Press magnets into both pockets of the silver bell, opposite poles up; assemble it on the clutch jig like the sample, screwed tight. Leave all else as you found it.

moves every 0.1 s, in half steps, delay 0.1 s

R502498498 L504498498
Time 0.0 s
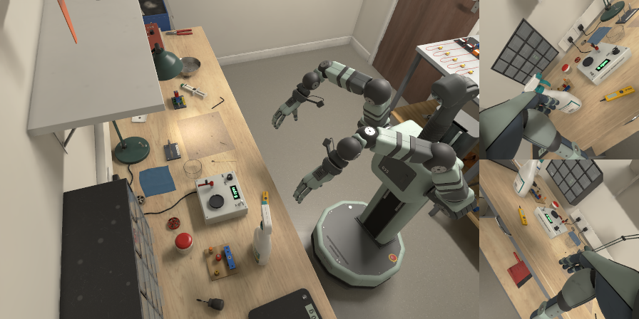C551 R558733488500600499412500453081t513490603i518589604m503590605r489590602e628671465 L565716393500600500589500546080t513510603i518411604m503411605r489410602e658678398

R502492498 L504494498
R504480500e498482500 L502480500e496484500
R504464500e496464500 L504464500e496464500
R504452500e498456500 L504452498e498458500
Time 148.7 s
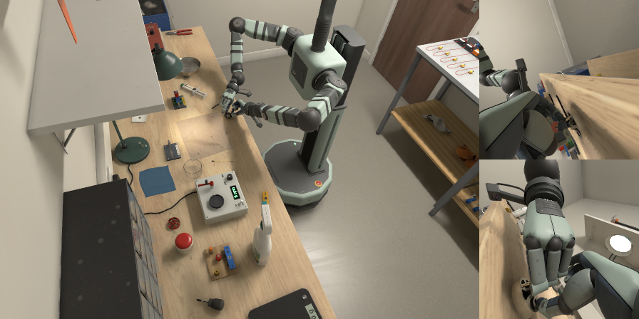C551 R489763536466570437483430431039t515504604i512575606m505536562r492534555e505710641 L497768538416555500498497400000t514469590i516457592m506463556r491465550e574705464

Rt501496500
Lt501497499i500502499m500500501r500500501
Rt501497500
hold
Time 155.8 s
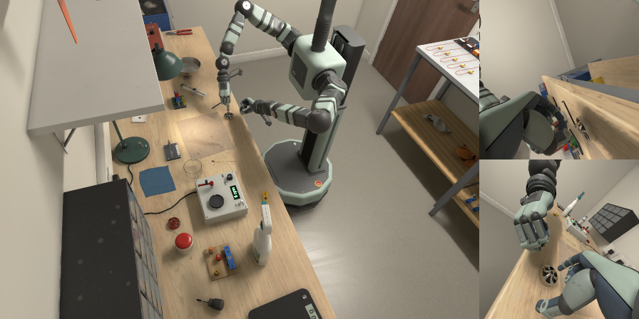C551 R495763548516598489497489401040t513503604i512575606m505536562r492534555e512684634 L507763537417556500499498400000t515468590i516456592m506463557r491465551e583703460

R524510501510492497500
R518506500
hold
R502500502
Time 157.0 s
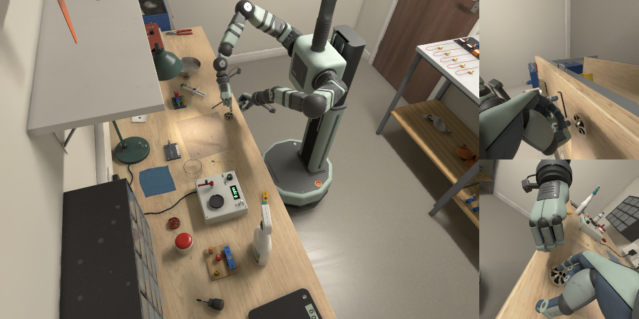C551 R496763548520598501505500400040t513503604i512575606m505536562r492534555e513682628 L507759537437575478532499405000t515468590i516456592m506463557r491465551e577690468

R467506486 L486484480522434466500
R475508489 L482494466524434469500
R485510494 L477504453525434473500
R494514497 L476508447529434479500
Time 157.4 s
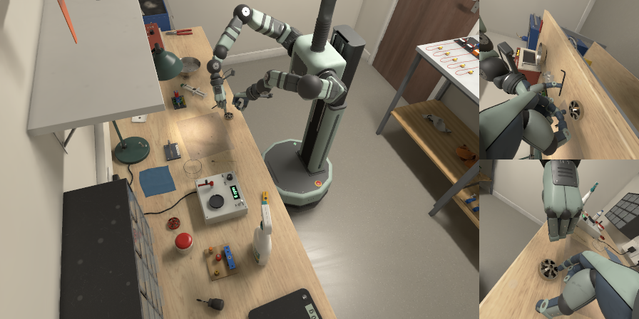C551 R489765546521598501505500400040t513503604i512575606m505536562r492534555e511686624 L504757531471591469573500432000t515468590i516456592m506463557r491465551e572678479

R500514498 L476510447530432482500e493516493
R502508500 L476510445534432486500
L478508445535434490500
L478508445535434494500
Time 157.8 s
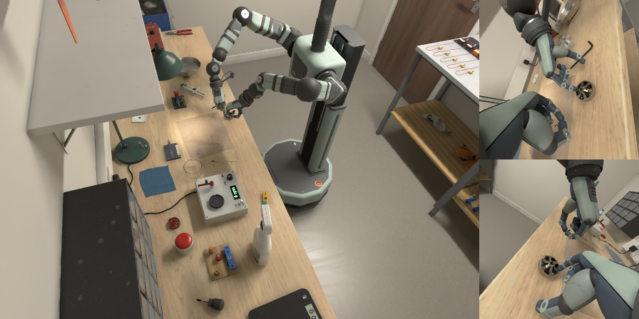C551 R489768546521598501505500400040t513503604i512575606m505536562r492534555e510688623 L499760520496599485597500476000t515468590i516456592m506463557r491465551e571680479

L480510445534434498500
L480512445534434504500
L481512443533434510500
L483512444533434514500e507536473
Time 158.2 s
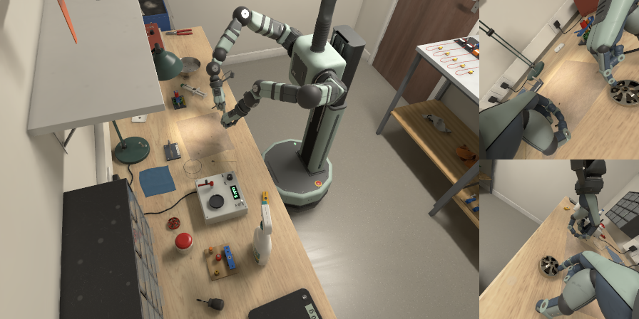C551 R489767546521598501505500400040t513503604i512575606m505536562r492534555e510687623 L495762508497599511597500526000t515468590i516456592m506463557r491465551e572685474

L484510446532434516500
L486512450528438519500
L487516456522444521500
L491520471516460516500
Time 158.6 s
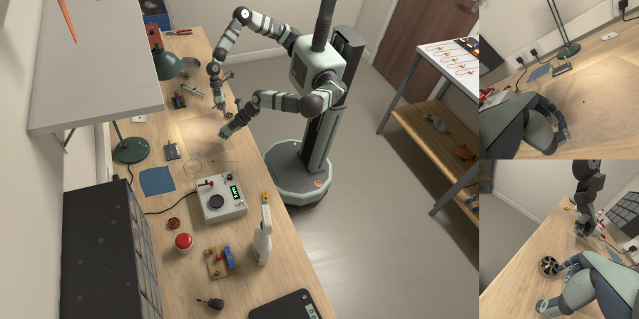C551 R489767546521598501505500400040t513503604i512575606m505536562r492534555e510687623 L490765496474593527573500568000t515468590i516456592m506463557r491465551e574691469

L496524483509476509500
L501528494503488504500
L502528500
L502518502
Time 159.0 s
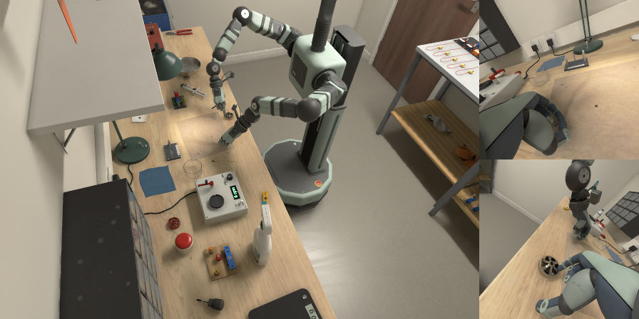C551 R489768546521598501505500400040t513503604i512575606m505536562r492534555e510687623 L489771493464589528561500579000t515468590i516456592m506463557r491465551e573696468

hold
L502500502
hold
L502498502
L502498502
L502502502
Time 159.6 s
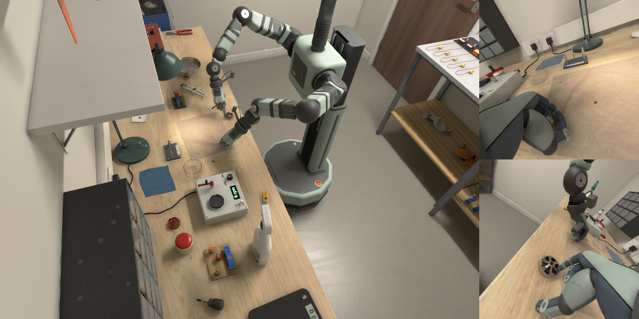C551 R489767546521598501505500400040t513503604i512575606m505536562r492534555e510687623 L489773493464589528561500579000t515468590i516456592m506463557r491465551e572697468

L502506502
L502506502
L502506502
L502506502
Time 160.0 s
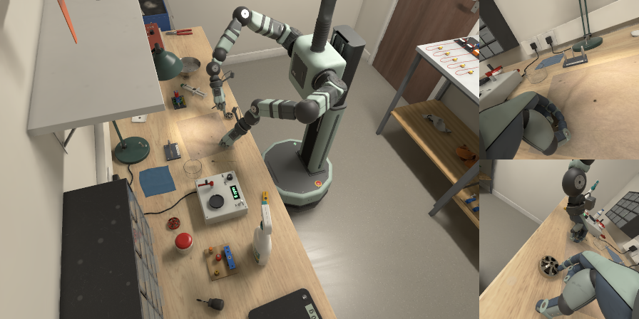C551 R489767546521598501505500400040t513503604i512575606m505536562r492534555e510687623 L489774493464589528561500579000t515468590i516456592m506463557r491465551e572698468

L502504502
L502498502
Lt500497499r500500499
Lm500500499
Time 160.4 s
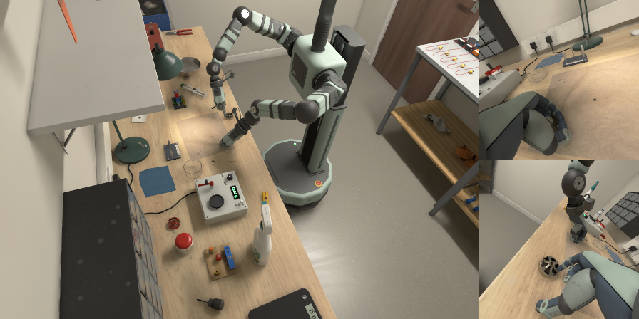C551 R489767546521598501505500400040t513503604i512575606m505536562r492534555e510687623 L489774493464589528561500579000t515468590i516456592m506463557r491465551e572698468

hold
hold
hold
Lt500498499
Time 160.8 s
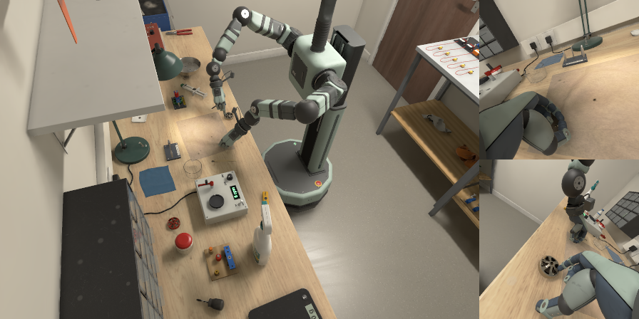C551 R489768546521598501505500400040t513503604i512575606m505536562r492534555e510687623 L489774493464589528561500579000t515468590i516456592m506463556r491465550e572698468

hold
Lt500500499i500500499m500500502r500501501
L502500500t500503500i499495500m500500504r500501504
Lt500505500i499491500m499500505r500501505
Lt500505501m499500504
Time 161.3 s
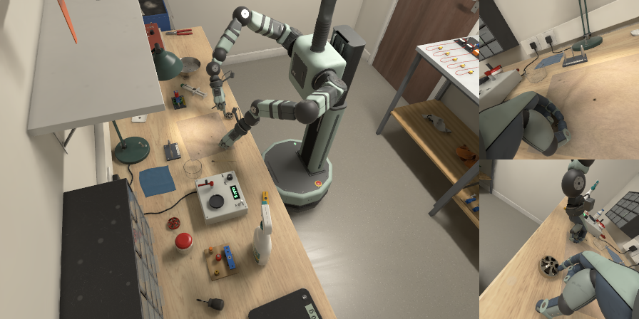C551 R489767546521598501505500400040t513503604i512575606m505536562r492534555e510687623 L489775493464589528561500579000t515469590i516455591m506463558r491466551e572698468

Lt500505501i499494501
Lt500504501i499496501m500500501
hold
Li499497500
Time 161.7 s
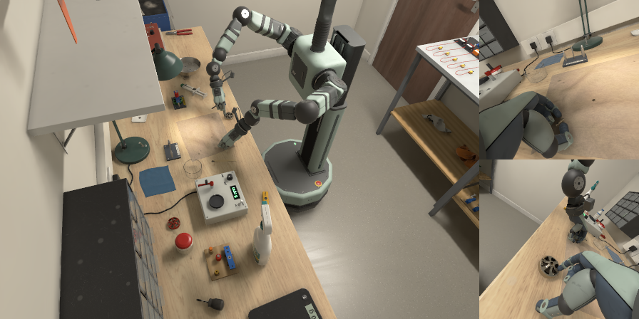C551 R489767546521598501505500400040t513503604i512575606m505536562r492534555e510687623 L489774493464589528561500579006t515474590i515448591m505463562r491466555e572698468

hold
hold
Li499499501
Lt500499499i500501500
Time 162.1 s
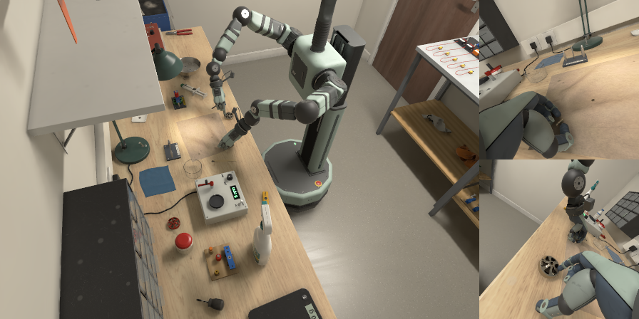C551 R489767546521598501505500400040t513503604i512575606m505536562r492534555e510687623 L489774493464589528561500579007t515475590i515446591m505463562r491466555e572698468

Lt500496498i501504499m500500498r500500498
Lt500494498i501505498m500500497
Lr500500497
Lm500500497
